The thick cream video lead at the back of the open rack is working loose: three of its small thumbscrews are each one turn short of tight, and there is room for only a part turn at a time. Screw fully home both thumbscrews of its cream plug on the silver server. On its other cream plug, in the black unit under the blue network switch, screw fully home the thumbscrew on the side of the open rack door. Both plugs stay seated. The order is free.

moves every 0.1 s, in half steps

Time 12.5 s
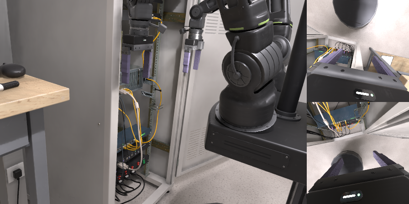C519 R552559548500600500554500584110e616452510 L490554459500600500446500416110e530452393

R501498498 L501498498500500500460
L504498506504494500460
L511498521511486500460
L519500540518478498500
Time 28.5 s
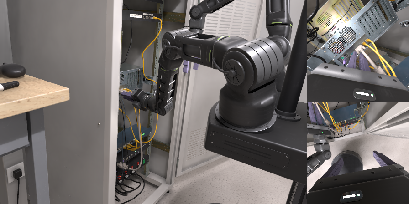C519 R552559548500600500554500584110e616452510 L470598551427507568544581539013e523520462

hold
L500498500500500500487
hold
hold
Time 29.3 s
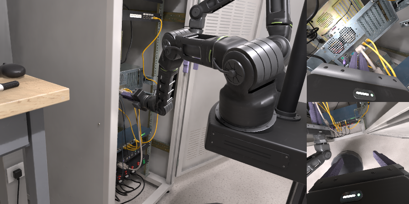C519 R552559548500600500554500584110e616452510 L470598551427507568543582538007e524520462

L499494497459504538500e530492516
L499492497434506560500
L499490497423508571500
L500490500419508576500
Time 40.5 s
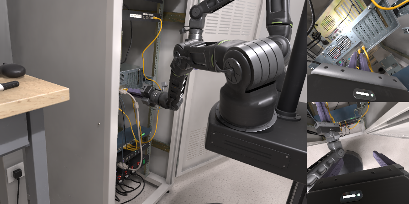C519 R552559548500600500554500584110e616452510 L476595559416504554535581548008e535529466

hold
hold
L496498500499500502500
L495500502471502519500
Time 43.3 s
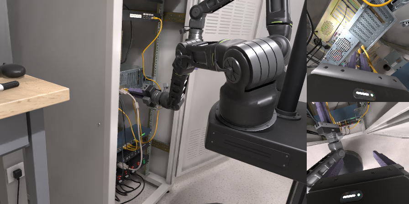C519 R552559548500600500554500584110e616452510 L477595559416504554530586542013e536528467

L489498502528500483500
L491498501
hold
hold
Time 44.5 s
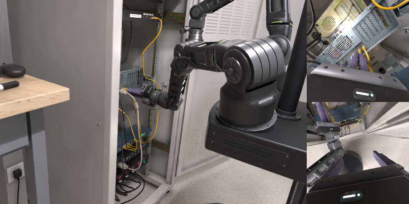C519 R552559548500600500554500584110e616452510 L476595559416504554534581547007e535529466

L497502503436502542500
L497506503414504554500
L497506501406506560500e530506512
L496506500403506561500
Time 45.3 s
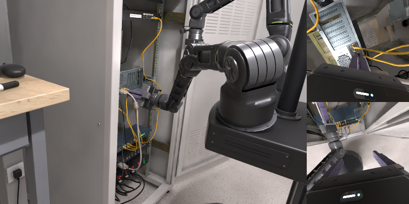C519 R552559548500600500554500584110e616452510 L476598559416503554471582450007e543531469

hold
L496498500497500501510
L496498500497500501506
hold
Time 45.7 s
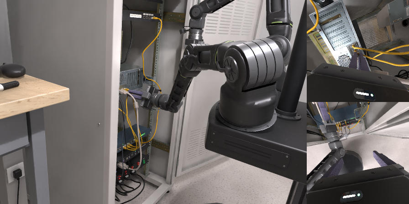C519 R552559548500600500554500584110e616452510 L476598559416503554471582450008e543531469

hold
hold
L501500492503500499500
L509498488509500493500
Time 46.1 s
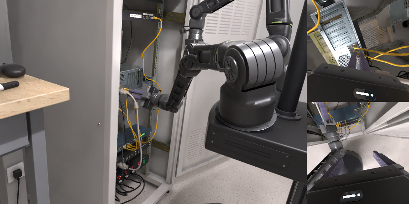C519 R552559548500600500554500584110e616452510 L477597559416503555472583452012e543530469

L511498489535498477500
L509496493564496458500
L503494497579496447500
L500490500583496447500
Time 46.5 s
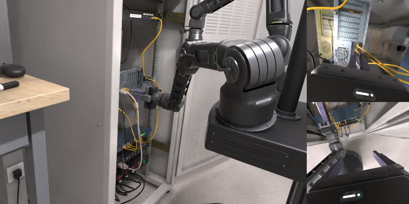C519 R552559548500600500554500584110e616452510 L478597559416504554499600490013e540528468

L496488500585496447500e479502494
L491488501582496449500e481502495
L489492500557498464500
L487496501528500483500
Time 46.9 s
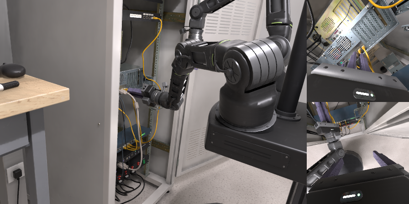C519 R552559548500600500554500584110e616452510 L476595559416504554532584544013e536528467

L491498501510500495500
hold
hold
L496496500499500502487
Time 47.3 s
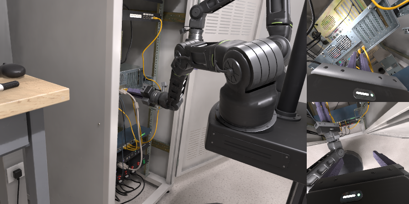C519 R552559548500600500554500584110e616452510 L476596559416504554535581548013e535529467

hold
hold
hold
L496496500
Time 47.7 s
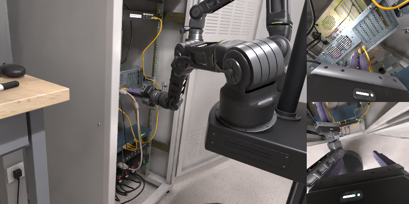C519 R552559548500600500554500584110e616452510 L476595559416504554535581548007e535529467

hold
L496498500487500510500
L497502503453502531500
L497504503423504549500
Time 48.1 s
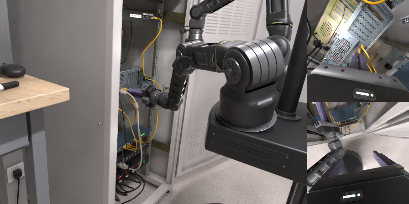C519 R552559548500600500554500584110e616452510 L476596559416503554521594527007e537529467

L497506501411504557500
L496506500405506562500
L496506499402506563500
L494506498417504553500
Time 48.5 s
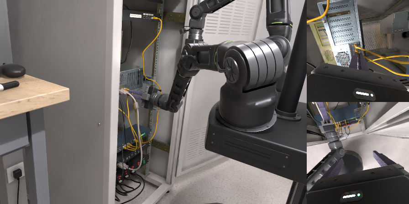C519 R552559548500600500554500584110e616452510 L476597559416503555482592467007e542530469

L496502500454502529500
L496500500
hold
hold
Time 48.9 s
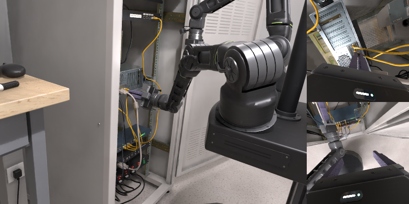C519 R552559548500600500554500584110e616452510 L476598559416503554470582450007e543531469

L496498500497500501510
L496498500497500501506
hold
hold
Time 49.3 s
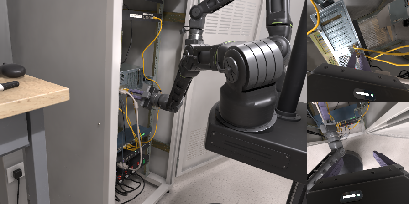C519 R552559549500600500554500584110e616452510 L476598560416503554470581450013e543531469

L495502496
hold
L498500495501500498500
L506500490506500496500
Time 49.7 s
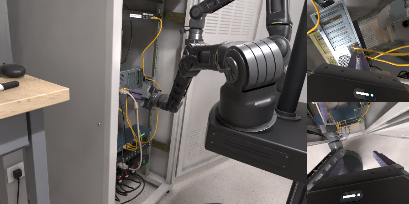C519 R552559548500600500554500584110e616452510 L476598559416503555471583452012e543531469

L511498487520498486500
L510496491550496466500e499494502
L503494497573496451500
L503492499581496446500
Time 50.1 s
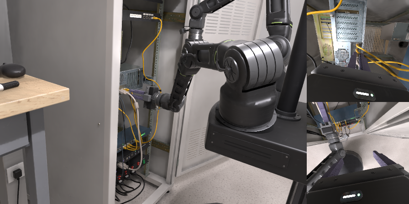C519 R552559548500600500554500584110e616452510 L478597559416504554498600490013e542529469

L498488499585496447500
L493488502585496447500
L491492501571498455500
L489494502543498474500
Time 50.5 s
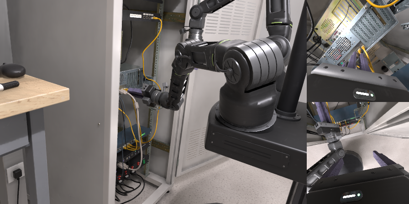C519 R552559548500600500554500584110e616452510 L477595559416504554531586542013e536528467

L489498502516500491500
L491496501504500500500
hold
hold
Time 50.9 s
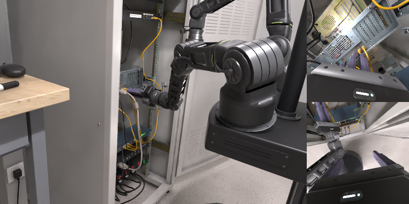C519 R552559548500600500554500584110e616452510 L476596559416504554535581548013e535529467

L496494499499500502487
hold
hold
hold
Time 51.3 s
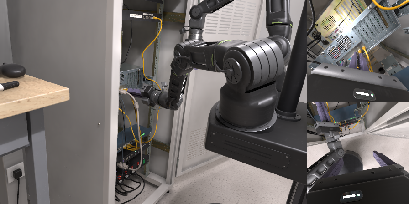C519 R552559548500600500554500584110e616452510 L476595559416504554535581548007e535529467

hold
L496498500
L496498500487500510500
L497502501453502531500
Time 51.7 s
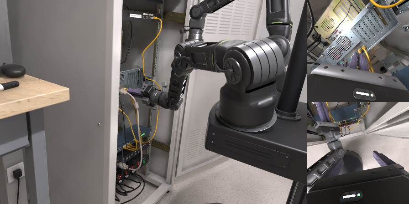C519 R552559548500600500554500584110e616452510 L476596559416504554530586540007e535529467

L497504503425504550500
L497506501408504559500
L496506500403504561500
L496506499403506561500e529502509
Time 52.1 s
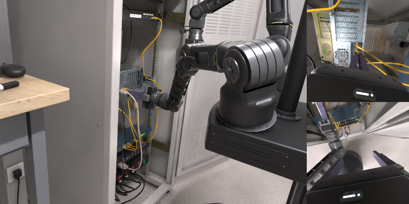C519 R552559548500600500554500584110e616452510 L476597559416503554493598484007e540531468

L494506498418506551500
L496502499454502529500
L496500500
hold
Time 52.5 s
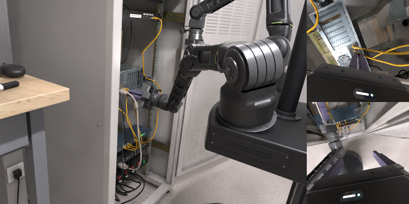C519 R552559548500600500554500584110e616452510 L476598559416503554471582450007e544531469

hold
L496498500497500501510
L496498500497500501506
hold
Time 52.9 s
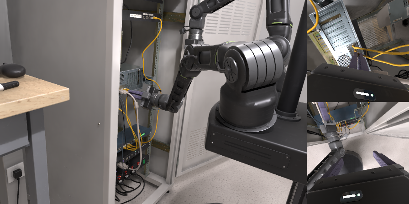C519 R552559548500600500554500584110e616452510 L476598559416503554471582450007e544531469

hold
hold
hold
L498500495501500498500
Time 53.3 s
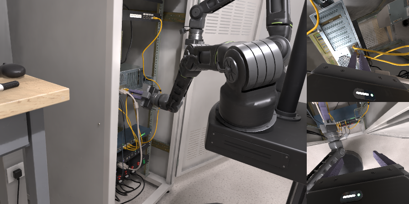C519 R552559548500600500554500584110e616452510 L476598560416503554471582450012e544531469

L506500490506500496500
L511498487520498486500
L508496490549498468500
L503494497573496451500
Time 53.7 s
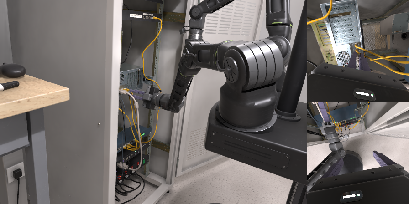C519 R552559548500600500554500584110e616452510 L478597558416503554488596475013e543529469

L501492498583496447500
L498488499585496447500
L496488500583496447500
L491492501571498455500e480502492
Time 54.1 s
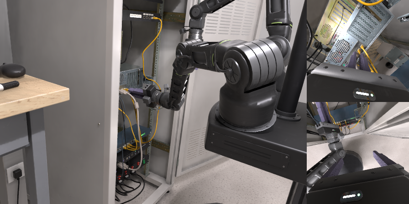C519 R552559548500600500554500584110e616452510 L477595559416504554528589537013e537528467

L487496501543498474500e491508496
L489498502517500489500
hold
hold
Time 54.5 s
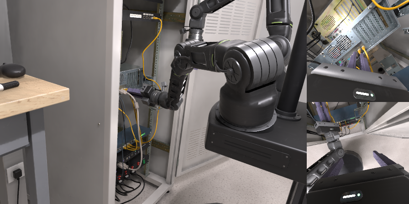C519 R552559548500600500554500584110e616452510 L476596559416504554535580548013e535529467

hold
L496494499499500502487
hold
hold
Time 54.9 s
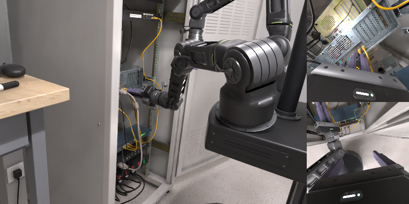C519 R552559548500600500554500584110e616452510 L476596559416504555535581548009e535528467

hold
L496498500
hold
L496498500493500508500
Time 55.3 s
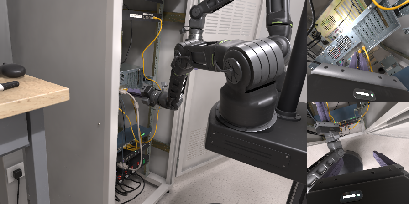C519 R552559548500600500554500584110e616452510 L476595559416504554535581547007e535529467

L497500501461502528500
L497504503428502547500
L497506501411504557500
L496506500403506561500
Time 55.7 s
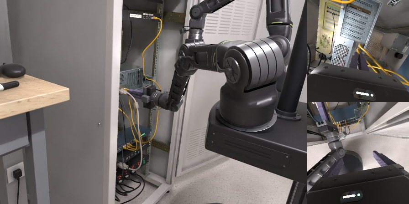C519 R552559548500600500554500584110e616452510 L476597559416503554501600496007e539530468

L496506499403504561500
L494506498412504556500
L496502499446502533500
L496500500480502512500
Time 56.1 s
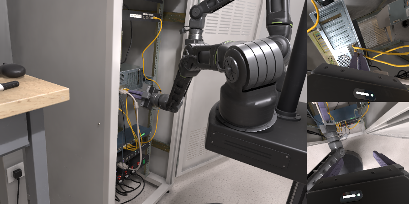C519 R552559548500600500554500584110e616452510 L476598559416503554471582450007e543531469

hold
hold
hold
L496498500497500501510
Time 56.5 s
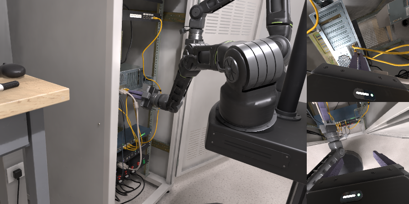C519 R552559548500600500554500584110e616452510 L476598559416503554471581450007e543531469

L496498500497500501506
hold
hold
L498502493501500498500
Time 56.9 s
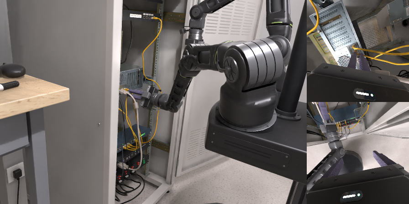C519 R552559549500600500554500584110e616452510 L476598560416503554471581450012e543531469

L506498490506500496500
L511498489517498489500e506490500
L508498490540498475500e498494499
L504496495558496462500e491496496
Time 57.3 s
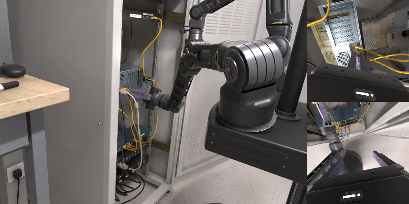C519 R552559548500600500554500584110e616452510 L478597558416503555484594470013e543529469

L501494498566496457500
L500490500569498456500
L494490500568498458500
L490492503557498464500
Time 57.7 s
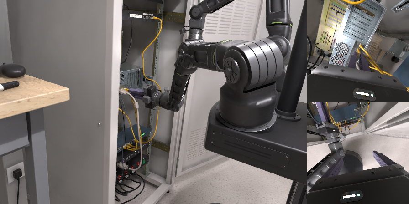C519 R552559548500600500554500584110e616452510 L477596559416503554517597520013e539528468

L489496502532498478500
L489496502514500492500
L491496501504500500500
hold
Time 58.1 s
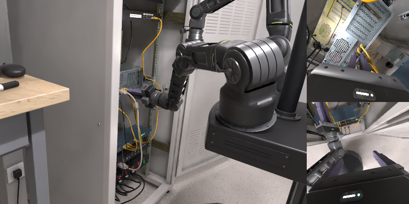C519 R552559548500600500554500584110e616452510 L476597559416504554524592530013e537529467

hold
L496492500501500503487
hold
hold
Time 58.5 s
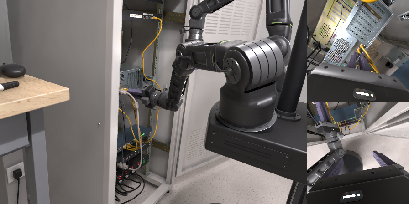C519 R552559548500600500554500584110e616452510 L476596559416504554524592530013e537529467

hold
hold
hold
L497498501487500510500
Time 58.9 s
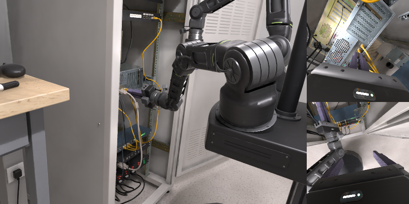C519 R552559548500600500554500584110e616452510 L476596559416503554523593529007e537529467

L497500501456502530500
L497502501429504545500
L497504501415504553500
L496504499423502549500
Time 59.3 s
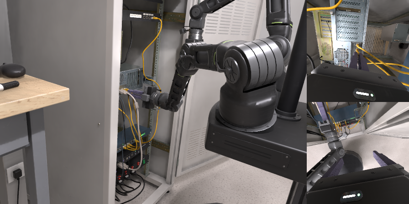C519 R552559548500600500554500584110e616452510 L476597559416503554490597479007e540530468

L494502498457502528500
L494498498486500509500
hold
hold
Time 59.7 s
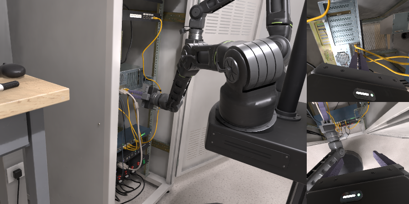C519 R552559548500600500554500584110e616452510 L476597559416503554483593468007e541530469

L494498498497500501510
hold
hold
hold
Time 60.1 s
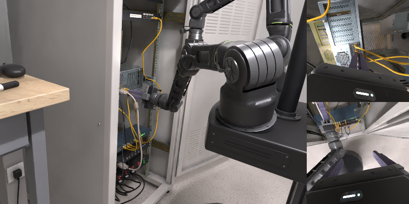C519 R552559548500600500554500584110e616452510 L476597559416503555483593468008e541530469

hold
hold
L498504493
L507504488
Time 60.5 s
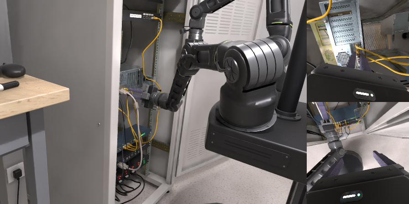C519 R552559548500600500554500584110e616452510 L476596560416503555482593468016e541530469

L515504482501498496500
L522504483508496484500
L528500483518496471500e503456503
L540500479526496461500e498444499
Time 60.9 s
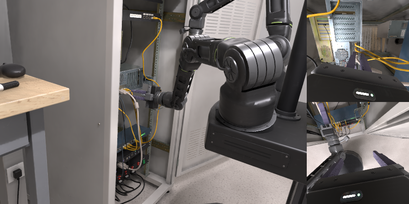C519 R552559548500600500554500584110e616452510 L482597556416511554499597478017e542523469

L547504473531494454500
L548508470532492450500
L550508466532494452500
L551512464532494452500
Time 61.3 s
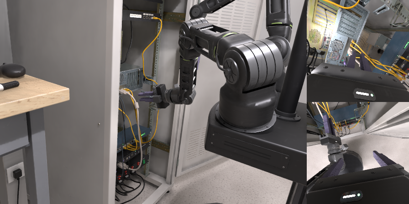C519 R552559548500600500554500584110e616453509 L493599549421528555535594502017e537511467

L546512464532494452500
L544512466534494451500
L541512471534494451500
L535510475532494452500
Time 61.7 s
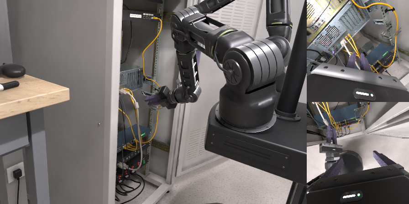C519 R552559548500600500554500584110e616453510 L501602543431540560563574523017e529503461

L527508480528494455500
L518506488525496465500
L509502493515498478500
L504500495506498490500
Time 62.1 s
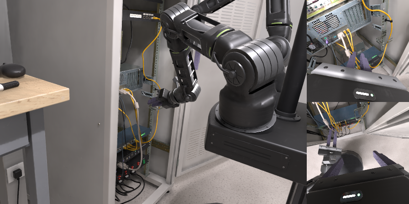C519 R552559548500600500554500584110e616453510 L506604540441547565579549537017e520502456

L503498499
hold
hold
L499500497
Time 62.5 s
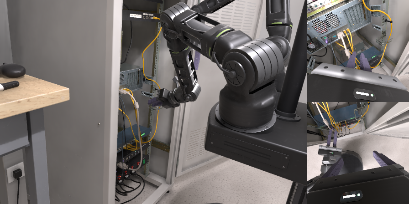C519 R552559548500600500554500584110e616453510 L506604540441547565579548538017e520502456

R501504498 L499504497
R501512498e497512501 L501512498e503512503
R501520498e500522500 L501520498e504520501
R500528496e500530500 L501528498e500530500
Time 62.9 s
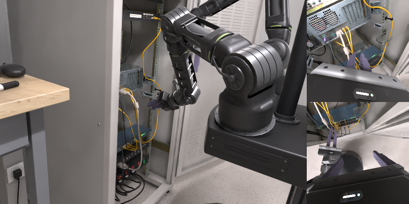C519 R552563548500600500554500584110e616455510 L506607540440547565579548538017e521504456

R499534497e500536500 L501532498e500536500
R501540498e499542502 L501540498e500542500
R501546498e497542503 L501546498e499548502
R501546498e495540502 L501548498e499548502
